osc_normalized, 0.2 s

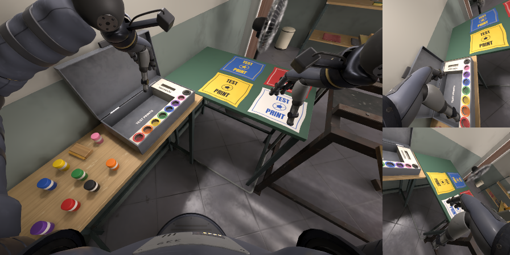R 419 -254 286, 0 0 -100, 100 0 0, 96, tips 15 -12 123, 21 106 124, 4 106 125, -13 107 122, -28 104 102. L 526 132 307, 0 0 -100, -100 0 0, 96, tips 15 12 123, 21 -106 124, 4 -106 125, -13 -107 122, -28 -104 102. Base. Head 0 52. Camera 126 0 559, 62 0 -79, 0 -100 0

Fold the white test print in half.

[0.000, 0.000, 0.000, 0.000, 0.000, 0.000, -1.00, 0.000, 0.000, 0.000, 0.000, 0.000, 0.000, 0.000, 0.000, 0.000, 0.000, 0.000, 0.000, 0.000, 0.000, 0.000, 0.000, 0.000, 0.000, 0.000, 0.000, 0.000, -1.00, 0.000, 0.000, 0.000, 0.000, 0.000, 0.000, 0.000, 0.000, 0.000, 0.000, 0.000, 0.000, 0.000, 0.000, 0.000, 0.000, 0.000, -0.186, 0.000, 0.000]
